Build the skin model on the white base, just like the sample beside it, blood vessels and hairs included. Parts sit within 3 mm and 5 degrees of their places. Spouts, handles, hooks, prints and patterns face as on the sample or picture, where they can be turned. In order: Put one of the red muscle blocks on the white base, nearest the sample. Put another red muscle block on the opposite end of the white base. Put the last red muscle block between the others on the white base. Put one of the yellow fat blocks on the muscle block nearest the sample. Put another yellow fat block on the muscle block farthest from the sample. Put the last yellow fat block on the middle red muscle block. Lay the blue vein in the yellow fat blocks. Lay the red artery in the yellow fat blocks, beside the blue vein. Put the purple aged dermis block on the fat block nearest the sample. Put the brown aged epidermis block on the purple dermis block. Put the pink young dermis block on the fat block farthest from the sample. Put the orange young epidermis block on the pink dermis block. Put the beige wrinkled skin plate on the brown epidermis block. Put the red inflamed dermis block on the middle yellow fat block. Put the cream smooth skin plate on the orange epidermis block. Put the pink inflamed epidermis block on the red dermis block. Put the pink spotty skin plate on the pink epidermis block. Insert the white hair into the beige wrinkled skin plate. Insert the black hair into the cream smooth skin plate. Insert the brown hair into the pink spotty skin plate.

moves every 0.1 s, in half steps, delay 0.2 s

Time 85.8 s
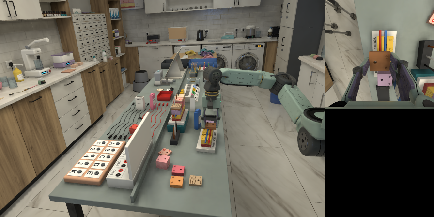C523 R549631493499600499404500529049e637590504

R503508565
R501508535
hold
hold
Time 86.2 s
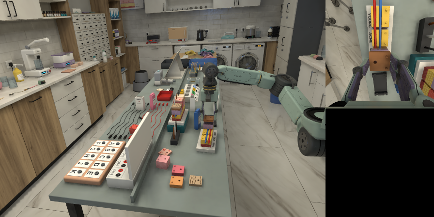C523 R550631511499600499404500528049e638593505

hold
R498508498500500498500
R498516498
R498518498
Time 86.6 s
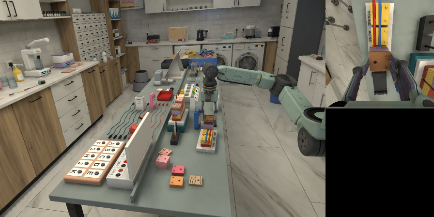C523 R550631511499600500404499528049e638593505

R500518500
R502516500
R500518500
R500516500
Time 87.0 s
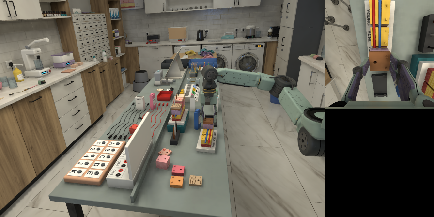C523 R550635511500600500404500528049e638594505

R500514500
R498510500
R498504500
hold
